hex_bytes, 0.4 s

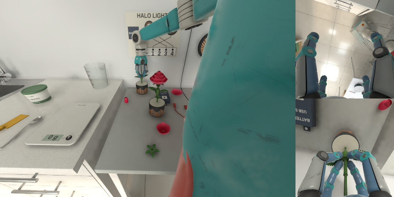R -41 244 638, 1 100 0, -82 1 58, 17, tips 0 -15 122, 15 0 123, 0 15 123, -14 0 123. L -398 -140 -102, 0 100 0, 51 0 86, 126, tips 0 73 123, 73 0 123, 0 -73 123, -73 0 123. Base. Head -59 34. Camera 1226, 0 57 83, 100 0 0

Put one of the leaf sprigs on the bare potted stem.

80A80277B800800800D1E8008008008008008008008108017EF800800800800800800800800000800800800800800800800800800800800800800800800800800
